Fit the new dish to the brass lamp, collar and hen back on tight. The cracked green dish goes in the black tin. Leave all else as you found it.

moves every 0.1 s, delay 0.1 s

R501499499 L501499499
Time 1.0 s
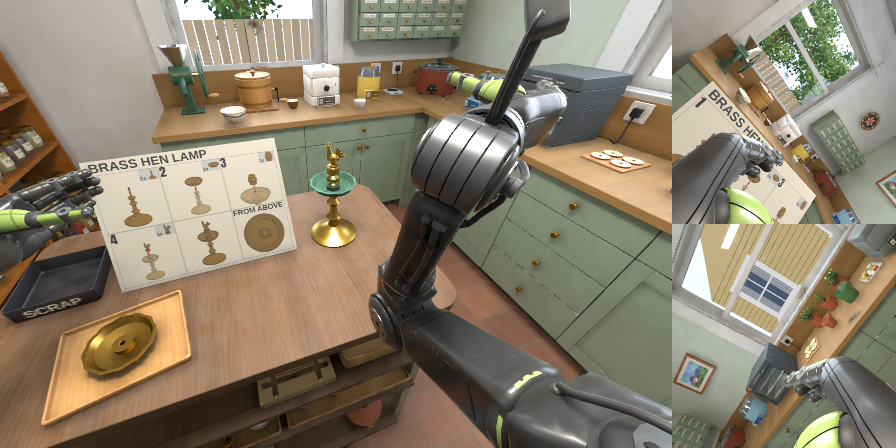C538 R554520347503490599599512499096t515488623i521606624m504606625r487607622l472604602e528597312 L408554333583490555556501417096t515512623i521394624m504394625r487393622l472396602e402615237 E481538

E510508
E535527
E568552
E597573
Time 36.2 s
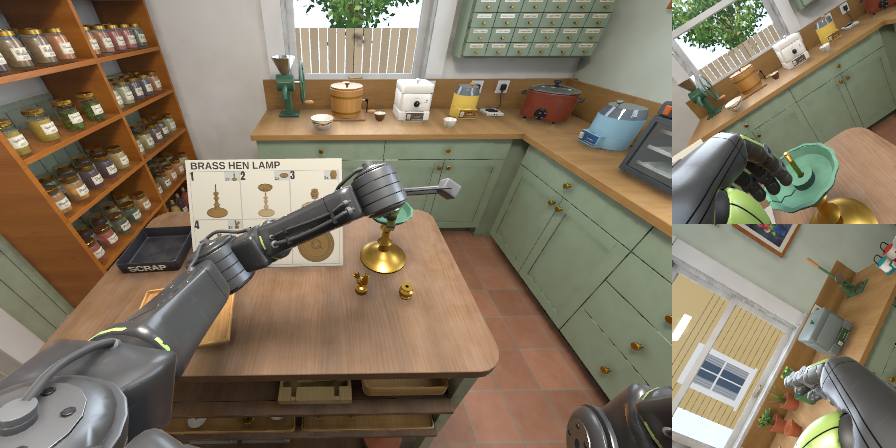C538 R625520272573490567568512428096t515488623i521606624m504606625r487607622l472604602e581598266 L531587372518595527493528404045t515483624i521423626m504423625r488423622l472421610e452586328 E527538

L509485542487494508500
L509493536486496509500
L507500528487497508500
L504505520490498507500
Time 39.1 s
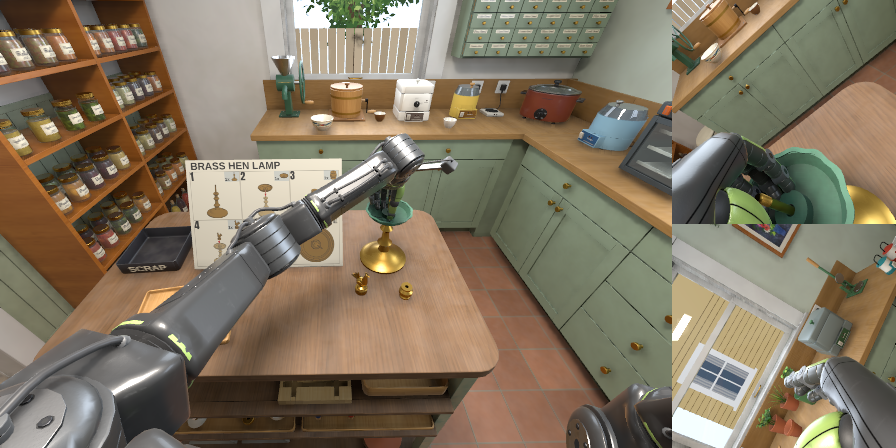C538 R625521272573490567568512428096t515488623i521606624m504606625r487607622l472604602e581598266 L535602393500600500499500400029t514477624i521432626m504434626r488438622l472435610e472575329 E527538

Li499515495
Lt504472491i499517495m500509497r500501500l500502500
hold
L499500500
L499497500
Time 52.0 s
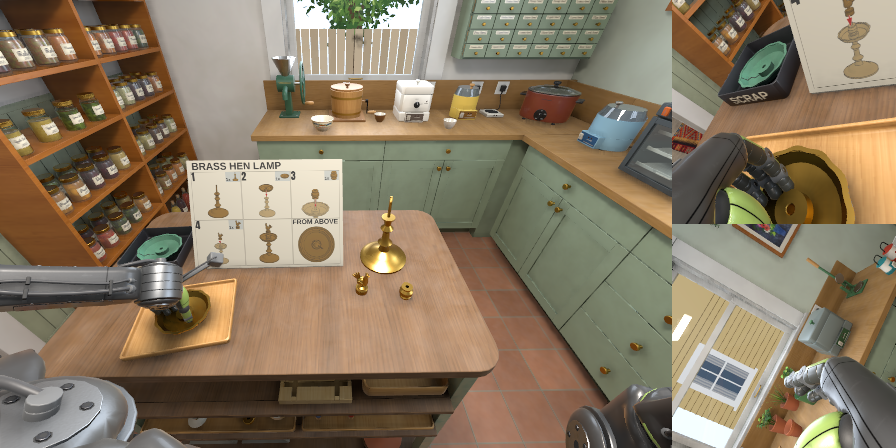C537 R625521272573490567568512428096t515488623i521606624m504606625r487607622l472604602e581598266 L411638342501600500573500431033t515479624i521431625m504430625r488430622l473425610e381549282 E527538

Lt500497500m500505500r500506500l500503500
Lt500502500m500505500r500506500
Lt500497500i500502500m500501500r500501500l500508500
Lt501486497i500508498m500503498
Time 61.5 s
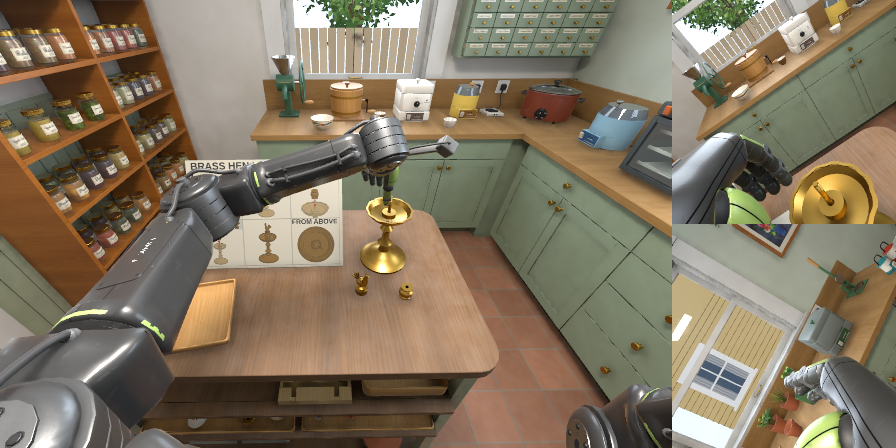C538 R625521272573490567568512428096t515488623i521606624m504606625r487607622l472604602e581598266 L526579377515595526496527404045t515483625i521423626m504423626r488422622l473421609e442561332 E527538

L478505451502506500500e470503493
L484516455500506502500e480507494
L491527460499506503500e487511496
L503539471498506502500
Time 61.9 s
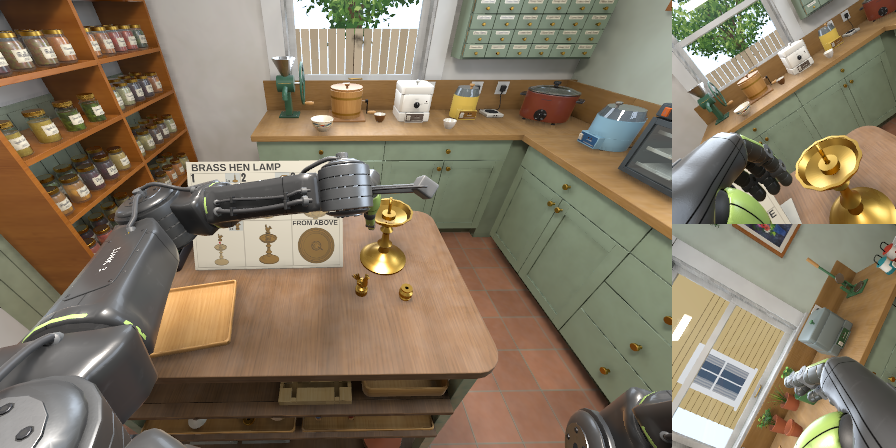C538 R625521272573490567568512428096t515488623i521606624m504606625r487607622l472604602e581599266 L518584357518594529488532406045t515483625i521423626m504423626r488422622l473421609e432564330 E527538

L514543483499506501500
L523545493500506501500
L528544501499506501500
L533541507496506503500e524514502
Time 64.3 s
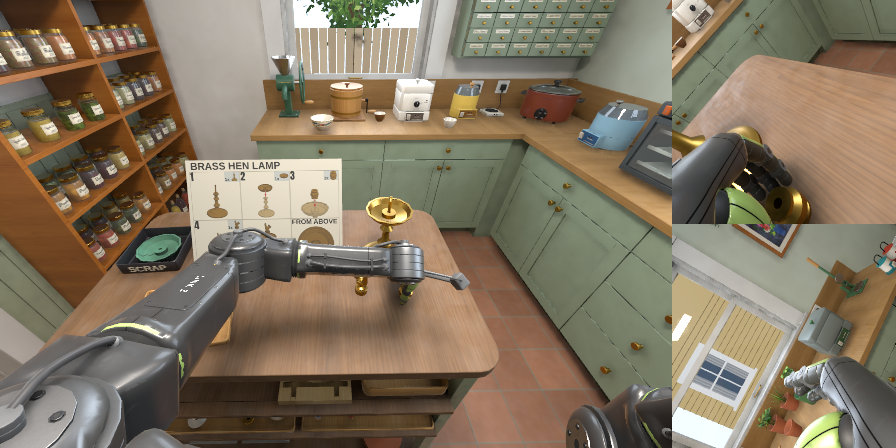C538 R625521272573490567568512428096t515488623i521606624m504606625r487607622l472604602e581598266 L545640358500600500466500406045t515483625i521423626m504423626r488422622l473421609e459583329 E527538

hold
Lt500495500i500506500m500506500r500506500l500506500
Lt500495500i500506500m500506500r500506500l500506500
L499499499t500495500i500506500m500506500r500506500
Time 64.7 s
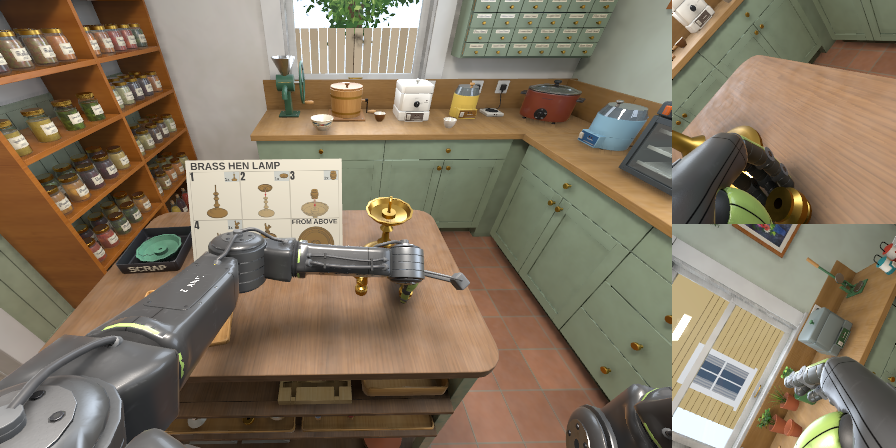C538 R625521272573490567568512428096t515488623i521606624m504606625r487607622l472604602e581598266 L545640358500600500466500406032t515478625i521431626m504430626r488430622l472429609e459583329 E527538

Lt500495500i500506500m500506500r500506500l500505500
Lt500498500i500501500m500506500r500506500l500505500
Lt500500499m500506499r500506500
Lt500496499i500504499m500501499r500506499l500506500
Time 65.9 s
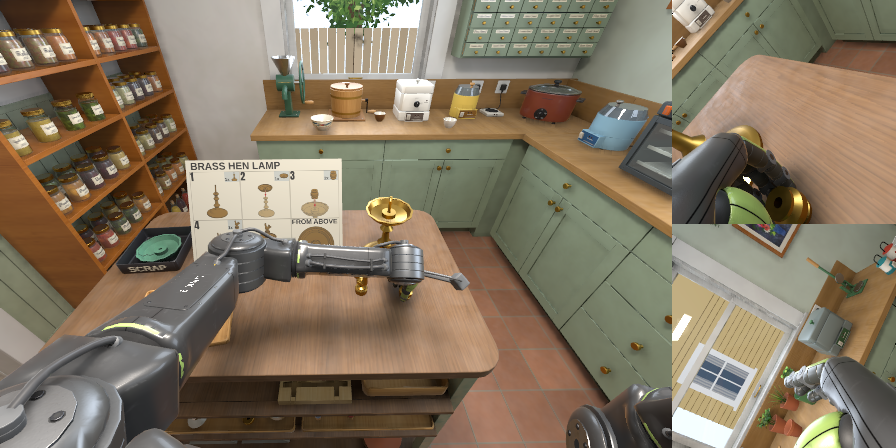C538 R625521272573490567568512428096t515488623i521606624m504606625r487607622l472604602e581598266 L544640358500600500466500406023t515473624i521433626m504436625r488442621l472440609e459583329 E527538

L500492499
L499490498t503481495
L499492499
L500495499t503479494i499514496
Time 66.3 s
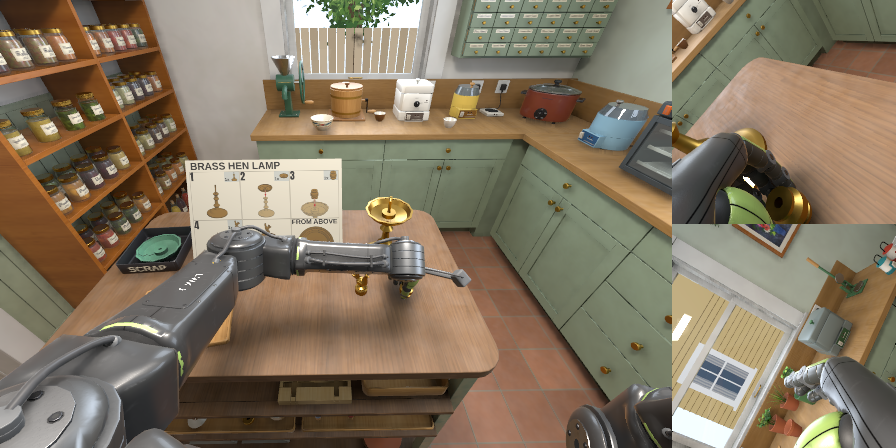C538 R625521272573490567568512428096t515488623i521606624m504606625r487607622l472604602e581598266 L544637358500600500465500406023t515473624i521433626m504436625r488442621l472440609e459582329 E527538

Lt502477493i499516495m501506498
hold
L500497499
L504490499500499500500
L510481499500498500500
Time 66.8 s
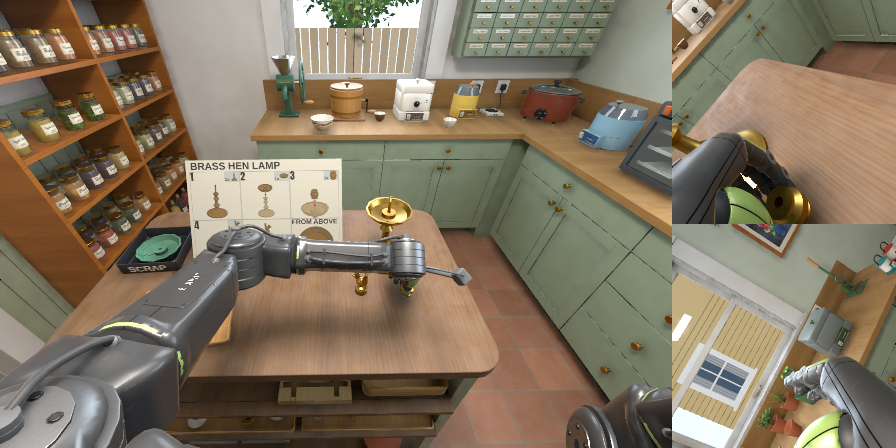C538 R625521272573490567568512428096t515488623i521606624m504606625r487607622l472604602e581598266 L545636358500600500466500406023t516473624i521433626m504436625r488442621l472440609e460581329 E527538

L517471500500497500500
L523462501500496500500
L523455503500495500500e528477501
L518452505500494500500e525473501
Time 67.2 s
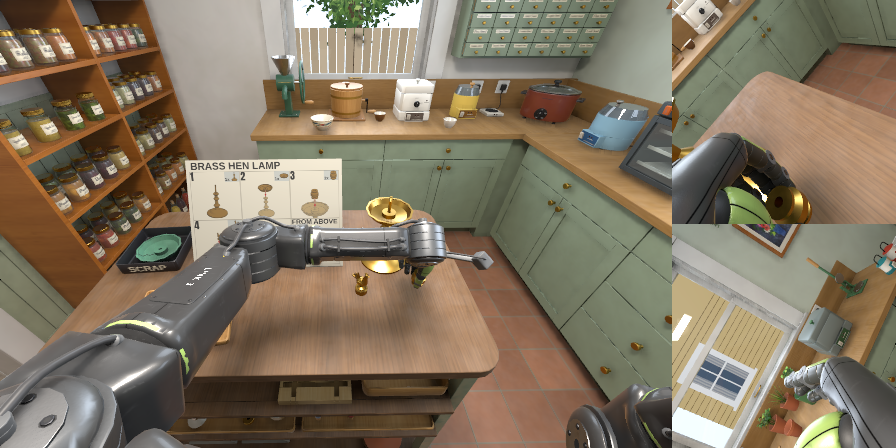C538 R625521272573490567568512428096t515488623i521606624m504606625r487607622l472604602e581598266 L553623358500600500471500404023t516472624i521433626m504436625r488442621l472440609e470574330 E527538

L510450508500493500500e520472501
L504450512500493500500
L497451517500494500500
L491453520501494500500
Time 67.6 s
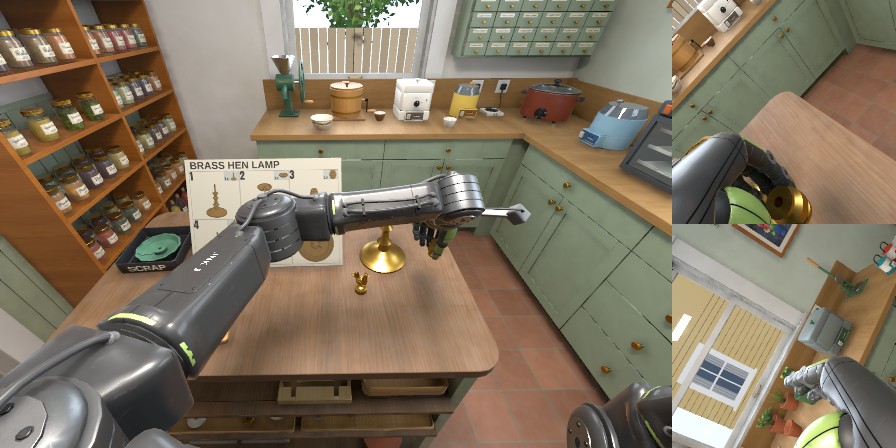C538 R625520272573490567568512428096t515488623i521606624m504606625r487607622l472604602e581597266 L557601363500600500481500402023t516472624i521433626m504436625r488442621l472440609e477562330 E527538

L484458525501493500500
L478464529500493500500
L472472533500494500500
L470480535500494499500e489487503
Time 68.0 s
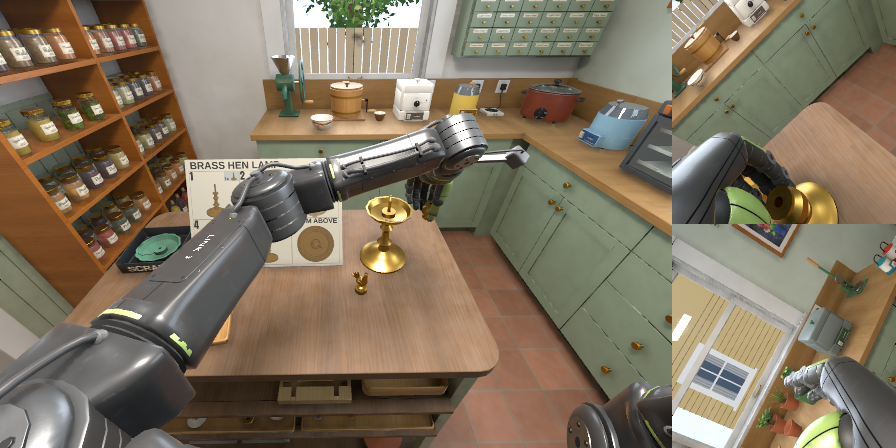C538 R625520272573490567568512428096t515488623i521606624m504606625r487607622l472604602e581597266 L550584375500600500491500400023t516472624i521433626m504436625r488442621l472440609e474554331 E527538

L468489535500494500500e489490503
L470497532501495500500
L478506523501497500500
L487510513501498500500
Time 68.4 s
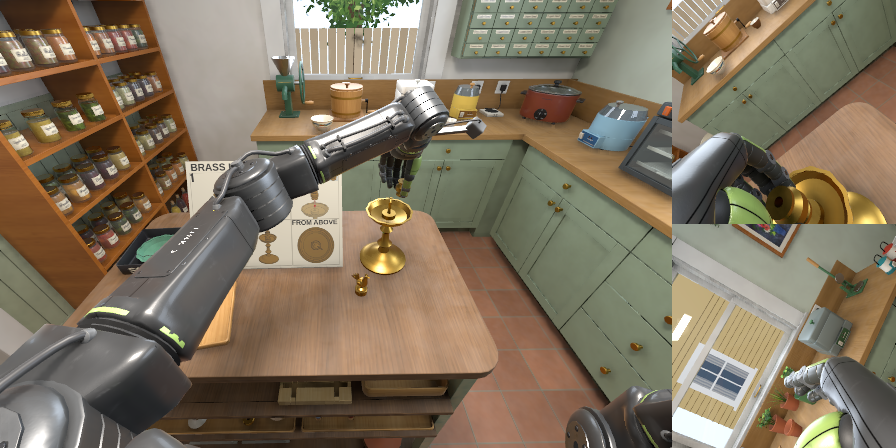C538 R625521272573490567568512428096t515488623i521606624m504606625r487607622l472604602e581599265 L537582390500600500499500400023t516472624i521433626m504436625r488442621l472440609e469553332 E527538

L494506505
hold
hold
L500498498500500500500
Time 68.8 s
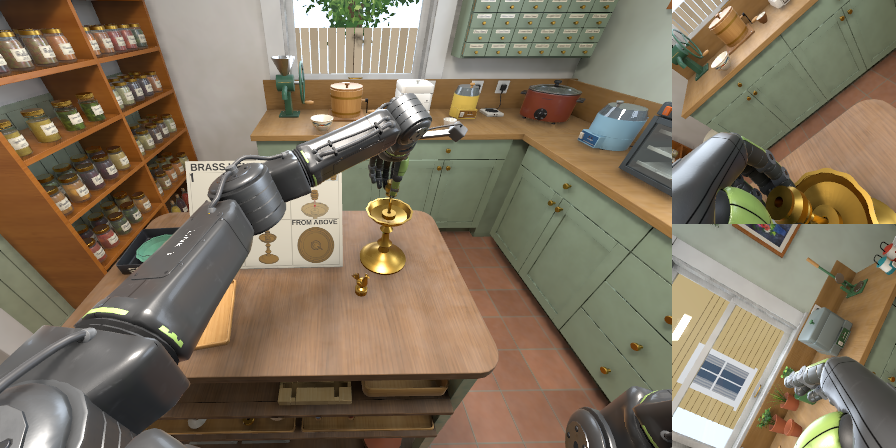C538 R625521272573490567568512428096t515488623i521606624m504606625r487607622l472604602e581598265 L535585393500600500500500400023t516472624i521433626m504436625r488442621l472440609e468554332 E527538

L500499498
L501500498
L501502497
L500503497
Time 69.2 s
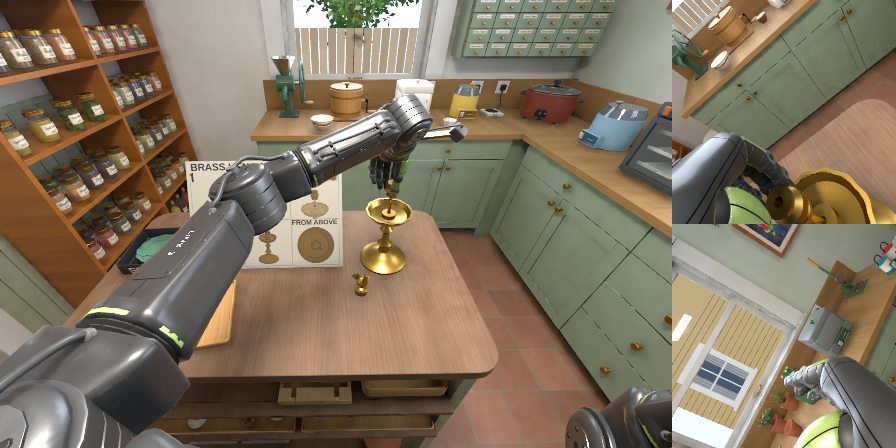C538 R625521272573490567568512428096t515488623i521606624m504606625r487607622l472604602e581598265 L535586393500600500500500400023t516472624i521433626m504436625r488442621l472440609e468555332 E527538

L499502498
L499502499
L499503499
L500505498
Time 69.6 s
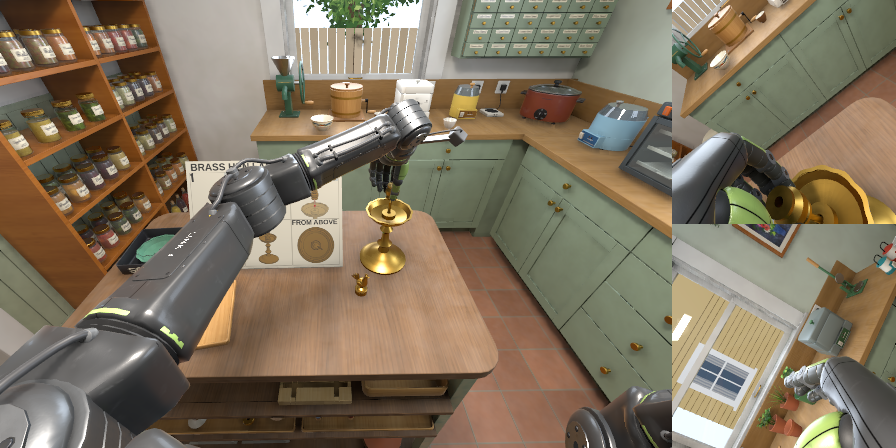C538 R625521272573490567568512428096t515488623i521606624m504606625r487607622l472604602e581598265 L535588393500600500500500400023t516472624i521433626m504436625r488442621l472440609e468556332 E527538

L500506498
L500507498
L500506498
L500504498
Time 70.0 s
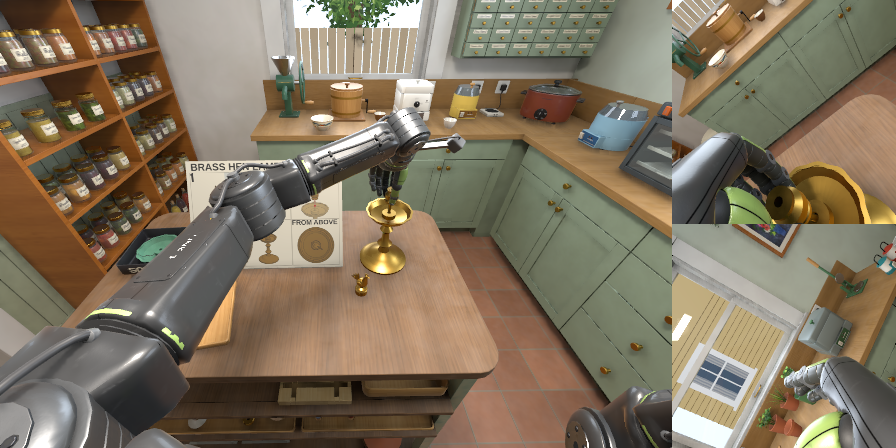C538 R625521272573490567568512428096t515488623i521606624m504606625r487607622l472604602e581598265 L535590393500600501500501400022t515472624i521433626m504436625r488442621l472440609e468558332 E527538

hold
hold
L500502498
L501495497
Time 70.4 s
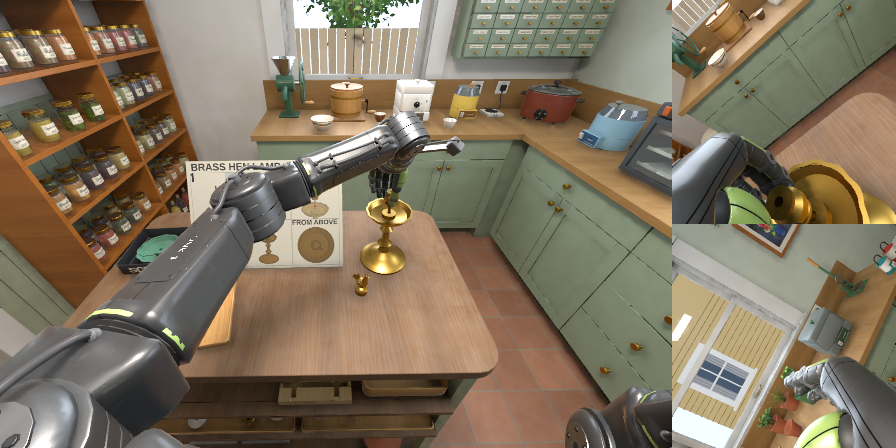C538 R625521272573490567568512428096t515488623i521606624m504606625r487607622l472604602e581598265 L535592392500600500500500400023t515472624i521433626m504436625r488442621l472440609e468558332 E527538

L501493497
L501495499
hold
L499497500
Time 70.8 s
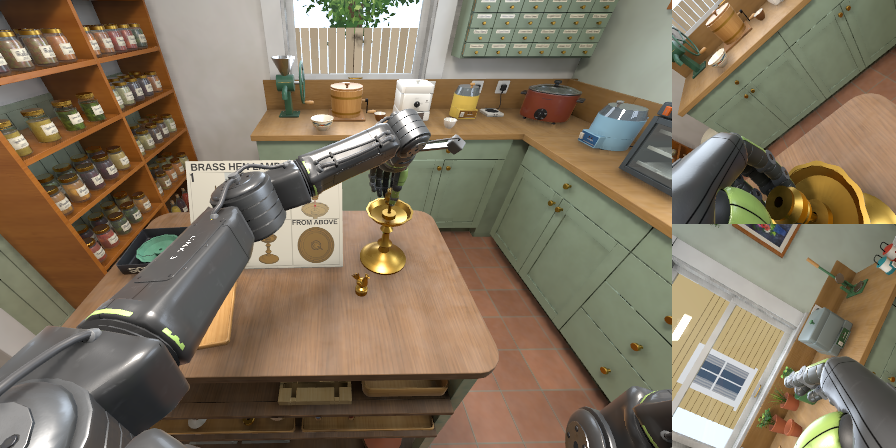C538 R625521272573490567568512428096t515488623i521606624m504606625r487607622l472604602e581598265 L535591393500600500500500400023t515472624i521433626m504436625r488442621l472440609e468558332 E527538

L498497499
L498498498
L499498497
L499498496
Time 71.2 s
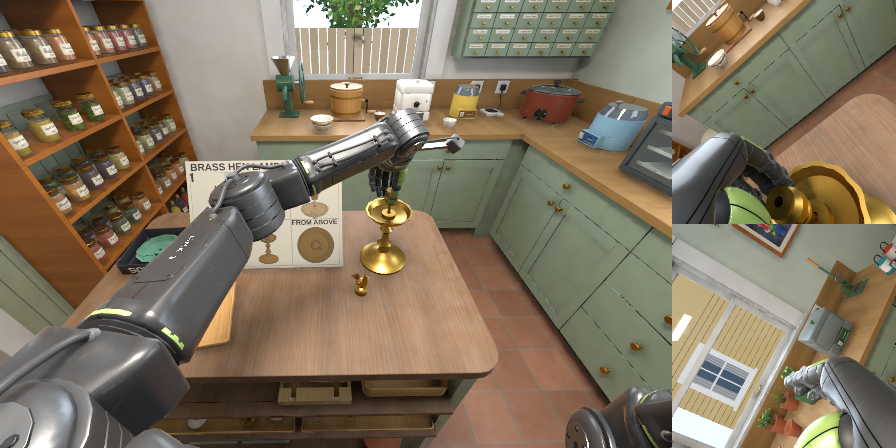C538 R625521272573490567568512428096t515488623i521606624m504606625r487607622l472604602e581598265 L535591392500600500500500400023t515472624i521433626m504436625r488442621l472440609e467558332 E527538

L501498497
hold
L501500498
L500502499
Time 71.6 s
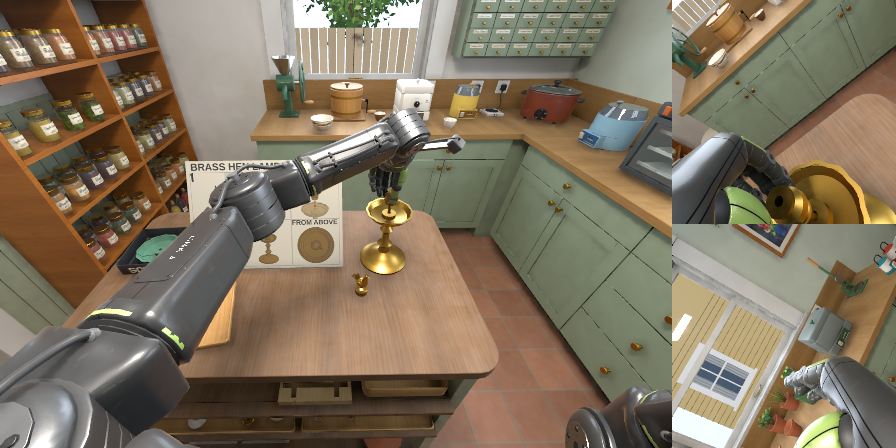C538 R625521272573490567568512428096t515488623i521606624m504606625r487607622l472604602e581598265 L535591392500600500500500400022t515472624i521433626m504436625r488442621l472440609e468558332 E527538

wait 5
L500499498
hold
hold
hold
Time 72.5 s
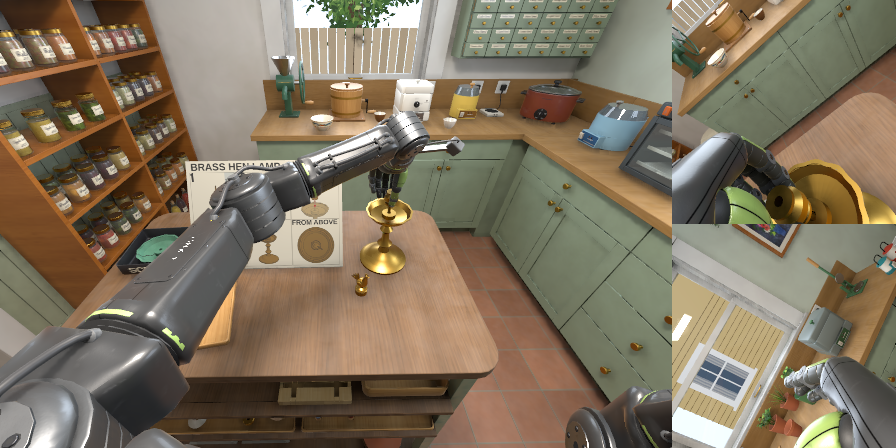C538 R625521272573490567568512428096t515488623i521606624m504606625r487607622l472604602e581598265 L535592392500600500500500400022t515472624i521433626m504436625r488442621l472440609e468558332 E527538

L500506498
L500514498
L500516498
L500512498
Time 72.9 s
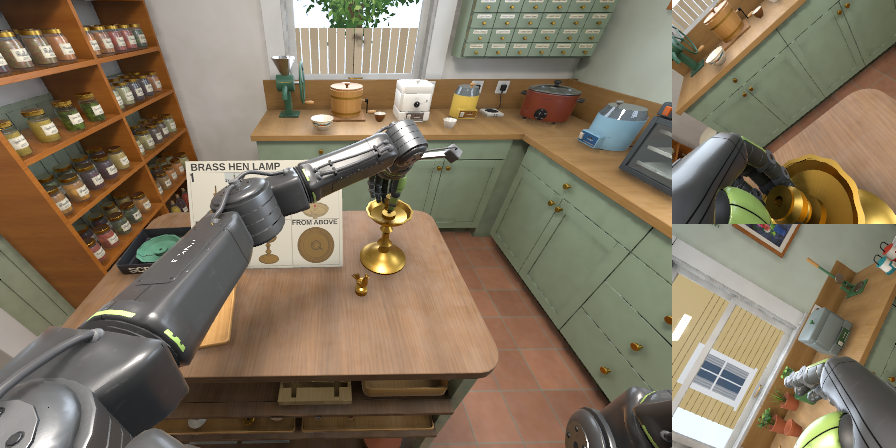C538 R625521272573490567568512428096t515488623i521606624m504606625r487607622l472604602e581598265 L535597392500600500500500400022t515472624i521433626m504436625r488442621l472440609e467561332 E527538

L500507498
hold
hold
hold
Lt501484496i500513497m500505498
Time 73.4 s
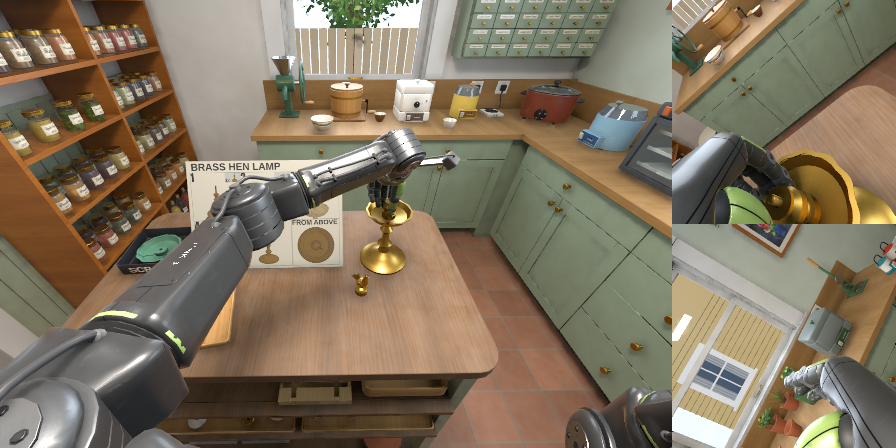C538 R625521272573490567568512428096t515488623i521606624m504606625r487607622l472604602e581598265 L535599392500600500500500400023t515473625i521433626m504436625r488442621l472440609e467562332 E527538

L500499498t500495499i500504499m500502499
Lt500501500i500499500m500499500r500499500l500499500
Lt500503500i499497500m500497500r500496500l500496500
Lt500505500i500495500m500495500r500494500l500494500
L500497499t500512499i500489499m500488499r500486500l500486501
L500489499t500509500i500492499m500489500l500487501e501491500
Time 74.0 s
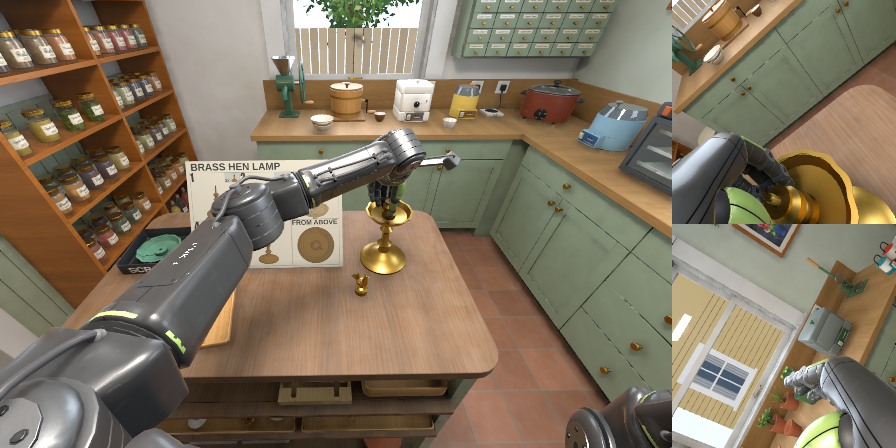C538 R625521272573490567568512428096t515488623i521606624m504606625r487607622l472604602e581598265 L535599392500600500500500400036t515479624i521426626m504429625r488434621l472432609e467562332 E527538

L499480499t500503500i500499500m500496500r500491500l500491500
L498472499t500503500i500498500m500496500r500491500l500492499
L499469497501500499500
L495474491505501497500i500498500
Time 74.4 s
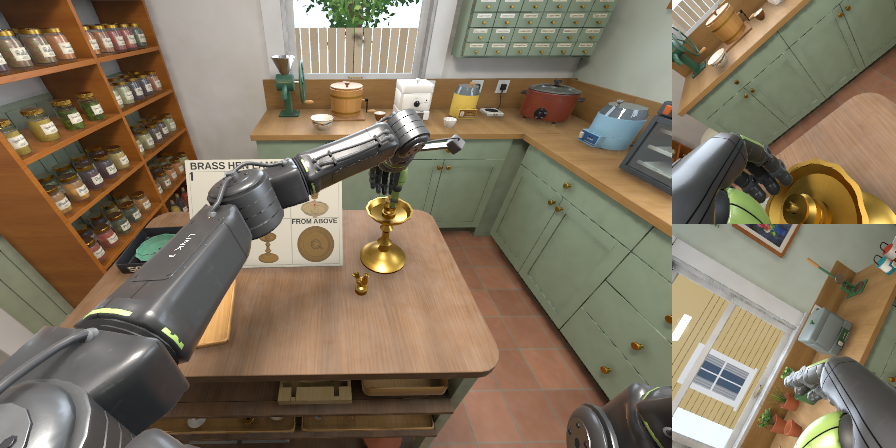C538 R625520272573490567568512428096t515488623i521606624m504606625r487607622l472604602e581597266 L535587392501600501500501400049t515485624i521421626m504421625r488421621l472419609e467556333 E527538

L489482483510502495500
L484490475514502492500
L480498468514503492500
L478507462513504493500e455514497
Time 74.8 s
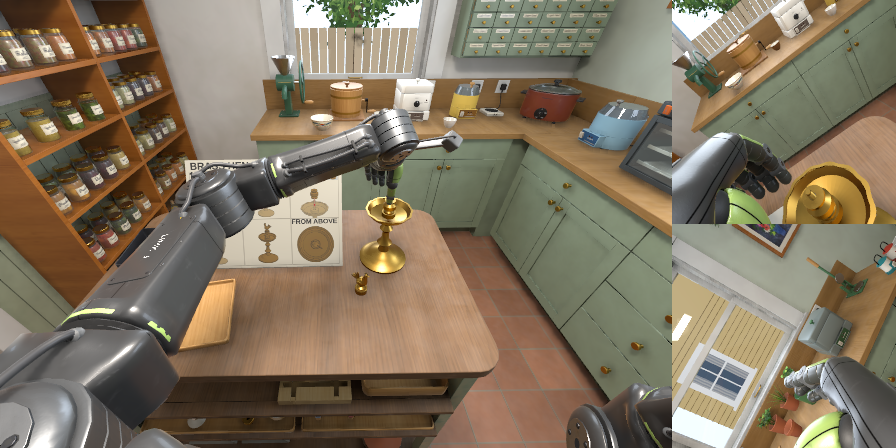C538 R625521272573490567568512428096t515488623i521606624m504606625r487607622l472604602e581597266 L529583383511597519497520402050t515486624i521421626m504420625r488420621l472418609e450559333 E527538

L478516460511505495500
L479526463505506498500
L482533469500506502500
L487539477494505506500
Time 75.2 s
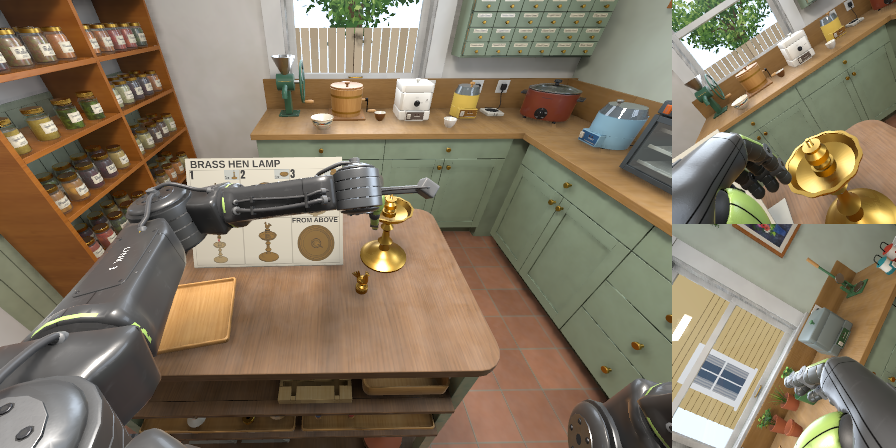C538 R625519272573490567568512428096t515488623i521606624m504606625r487607622l472604602e582596267 L521590369517594528491530405050t515486624i521421626m504420625r488420621l472418609e437563332 E527538

L491542483490505508500e492509496
L495540488487505509500
L497536493486504509500
L499530497488503507500
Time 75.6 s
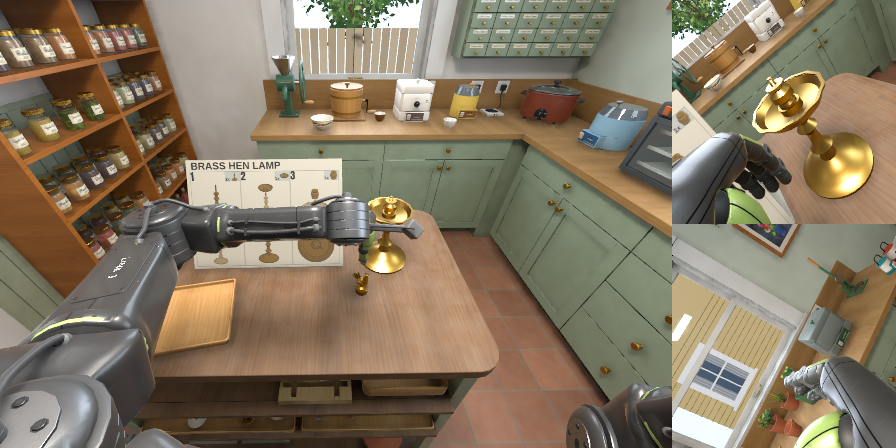C538 R625521272573490567568512428096t515488623i521606624m504606625r487607622l472604602e581597266 L517610362507599512482513403050t515486624i521421626m504420625r488420621l472418609e432569329 E527538

L500521499491502506500
L501511499494501503500
hold
L500498499500500500500
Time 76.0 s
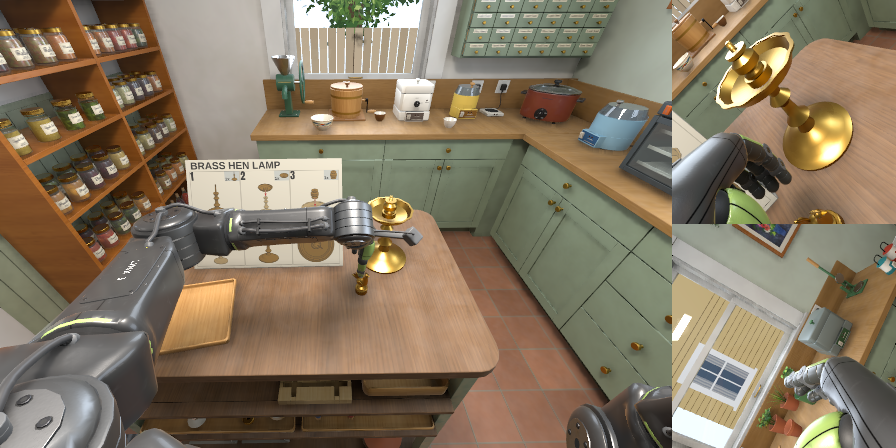C538 R625520272573490567568512428096t515488623i521606624m504606625r487607622l472604602e581597266 L517618361500600500479500402050t515486624i521421626m504420625r488420621l472418609e435572330 E527538

hold
L500500499
L500506498
L500514498
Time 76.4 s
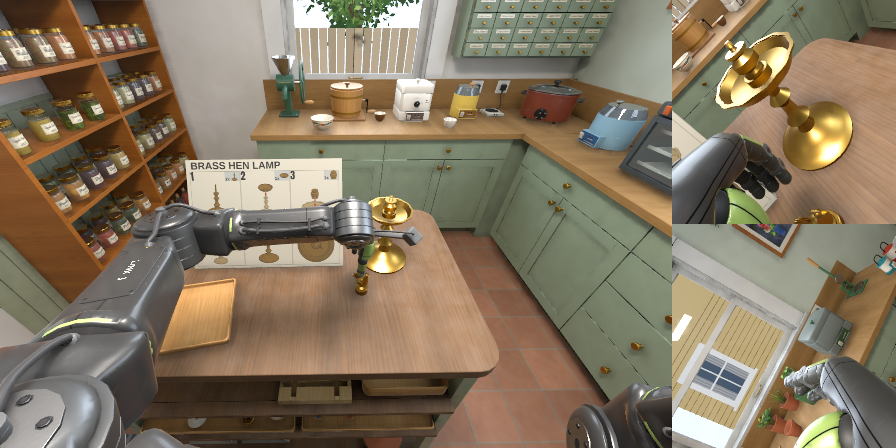C538 R625520272573490567568512428096t515488623i521606624m504606625r487607622l472604602e581597266 L517619361500600500479500402050t515486624i521421626m504420625r488420621l472418609e435572330 E527538

L500522498
L499529498t500496500i500504500m500504500r500504500l500504500e502509498
L500531498t500494500i500503500m500501500
L500530499t500497500i500503500m500504500
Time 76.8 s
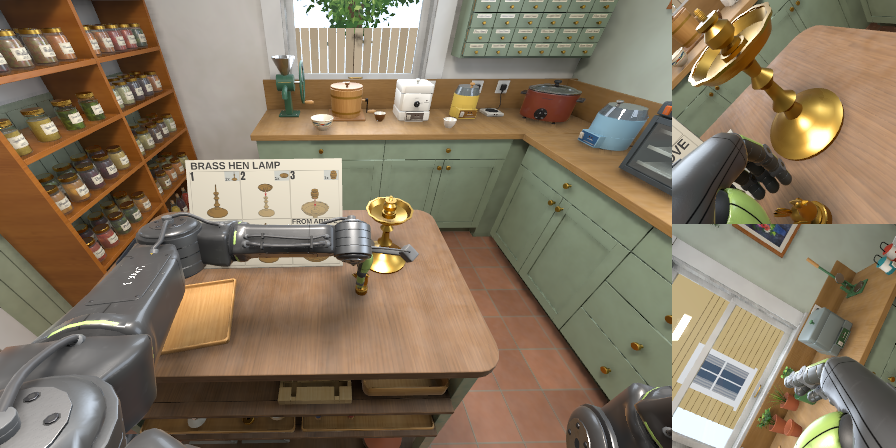C538 R625521272573490567568512428096t515488623i521606624m504606625r487607622l472604602e581598266 L517631361500600500479500402045t515483624i521424626m504423625r488423621l472421609e435577328 E527538

L500525499t500494500i500504500m500502500
L500519499t500501500i500501500m500499500
L500510498t500501500m500501500
Lm500501500
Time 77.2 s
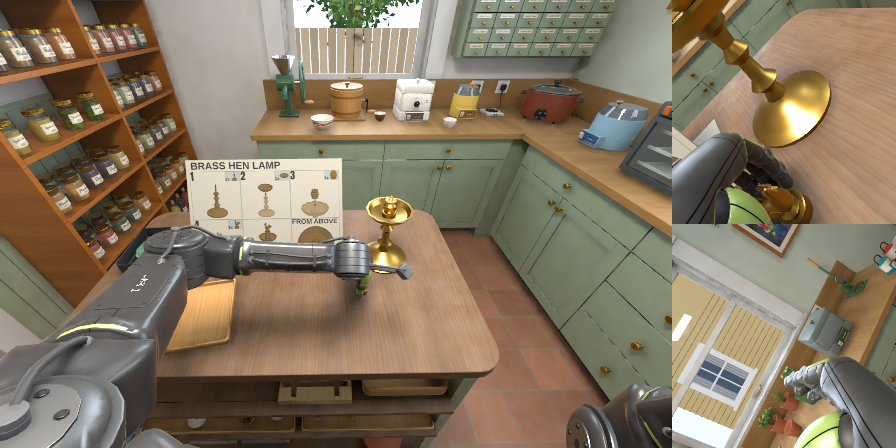C538 R625521272573490567568512428096t515488623i521606624m504606625r487607622l472604602e581598266 L517640361500600500479500402042t515481624i521425626m504423625r488424621l472422609e436581327 E527538

hold
Lt500496500i500506500m500505500r500504500l500506500
hold
Lt500496500i500506500m500505500r500504500l500506500
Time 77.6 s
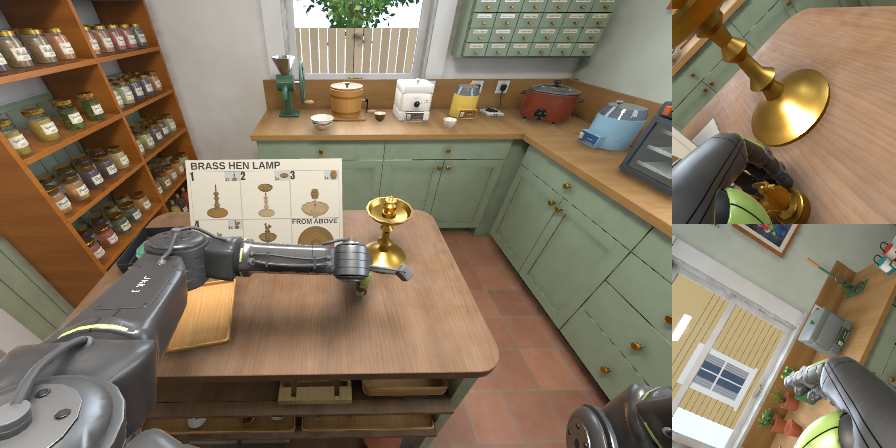C538 R625521272573490567568512428096t515488623i521606624m504606625r487607622l472604602e581598266 L517640361500600500479500402035t515479624i521429626m504428625r488427621l472427609e436581327 E527538

Lt500496500i500502499m500505500r500504500l501505500
Lt500496500m500505500r500504500l501506500
Lt500496500m500505500r500504500l500505500
Lt500496500i500499500m500505500r500504500l500505500
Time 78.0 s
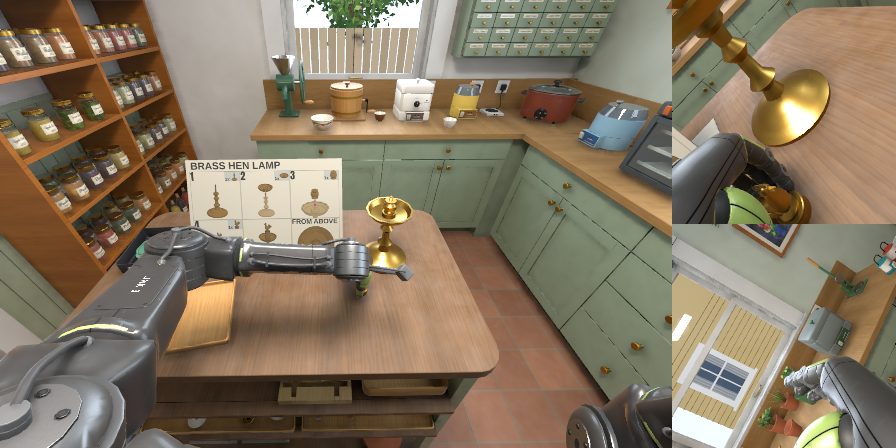C538 R625521272573490567568512428096t515488623i521606624m504606625r487607622l472604602e581598266 L517640361500600500479500402028t515475624i521430625m504433625r488431621l473433609e435581327 E527538

L500499499t500501500m500501500r500505500l500502500
Lt500493499i500503500m500502499
Lt501485496i500507499m500504498l500499500
Lt502480494i500510498m500505498
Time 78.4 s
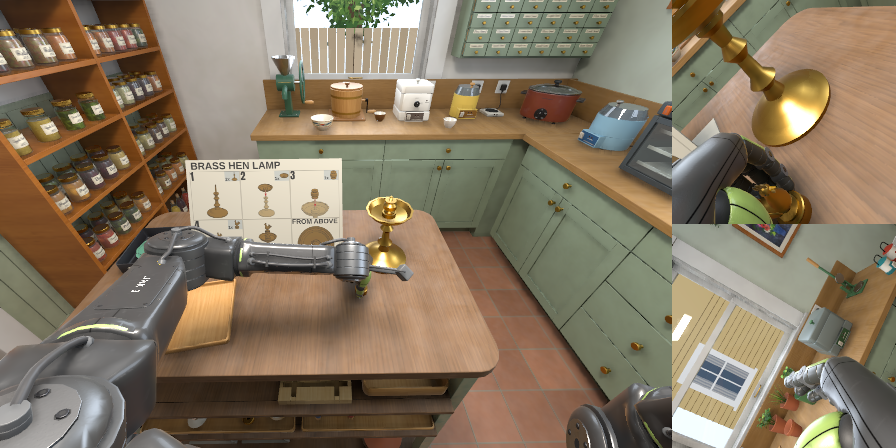C538 R625521272573490567568512428096t515488623i521606624m504606625r487607622l472604602e581598266 L517640361500600500479500402026t515473624i521431625m504434625r488436621l473435609e436581327 E527538

Lt501485495i500507498
Lt500488497i500508498m501506498r500502500l500502500
L500496499
L500494499
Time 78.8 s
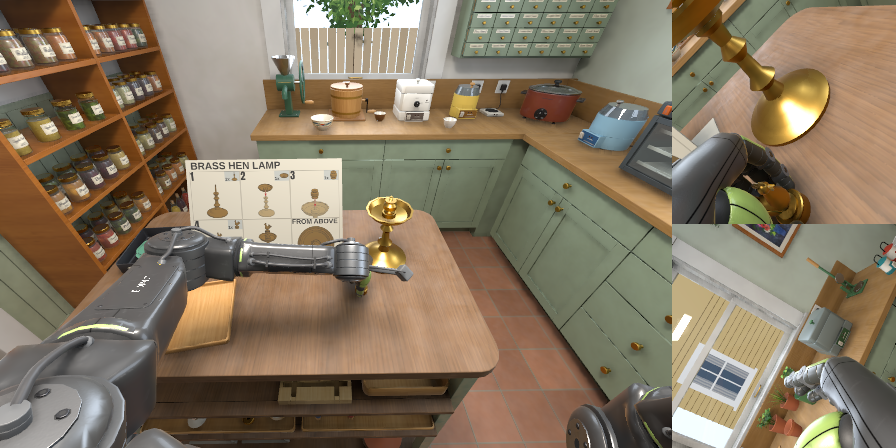C538 R625521272573490567568512428096t515488623i521606624m504606625r487607622l472604602e581598266 L517640361500600500479500402025t515472624i522431625m504434625r488438621l472436609e436581327 E527538

L500491499
L500490499
L500492499t501486496m500506498
L500495499
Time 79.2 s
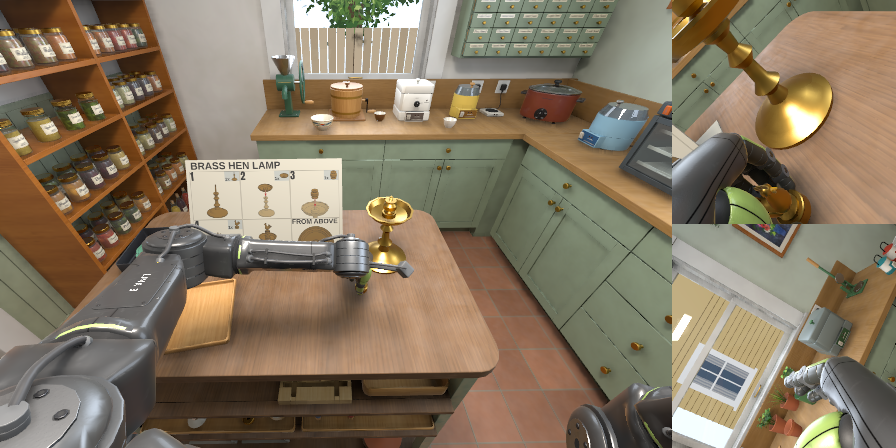C538 R625521272573490567568512428096t515488623i521606624m504606625r487607622l472604602e581597266 L517637361500600500479500402025t515472624i522432625m504434625r488438621l472437609e435580327 E527538

Lt502484496i499508498m500507498
Lt502482495i499510498
L500497499
L500487499
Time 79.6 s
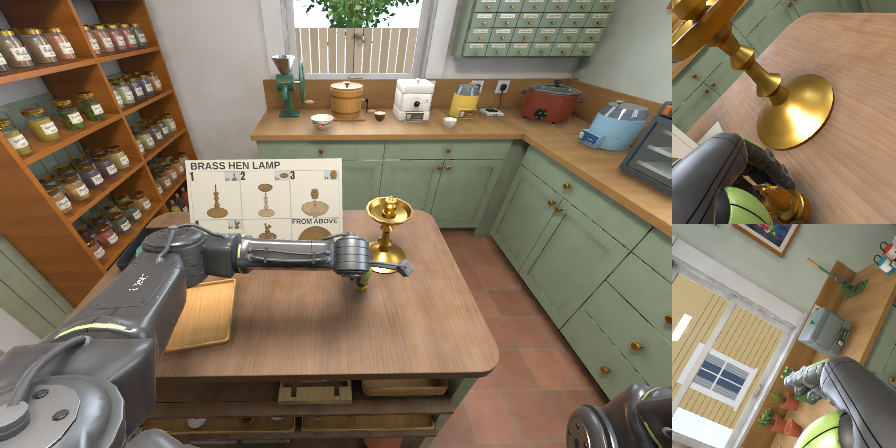C538 R625521272573490567568512428096t515488623i521606624m504606625r487607622l472604602e581597266 L517637361500600500479500402024t515472624i521431625m504434626r488438621l472437609e435580327 E527538

L500475499500499500500i499511497m501508497
L501461499500497500500
L502451500500496500500e505478507
L502446502500496500500e506476507
